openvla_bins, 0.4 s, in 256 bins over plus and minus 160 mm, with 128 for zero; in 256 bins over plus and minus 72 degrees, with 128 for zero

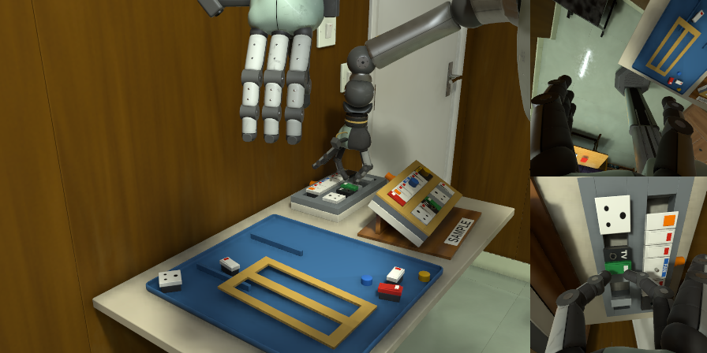R 232 -1 1450, -3 92 39, -78 -27 57, 17, tips 0 -20 144, 23 101 131, 0 15 145, -23 102 130. L 26 -75 596, 2 94 35, 28 -34 90, 126, tips 0 76 145, 23 -74 147, 0 -74 147, -23 -74 147. Base. Camera 598, -2 -94 -35

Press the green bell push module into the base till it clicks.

129 144 134 128 128 128 35 128 127 129 128 129 127 128 130 129 128 129 127 128 128 128 128 128 128 255 128 128 128 128 128 128 128 128 128 128 128 128 128 128 128
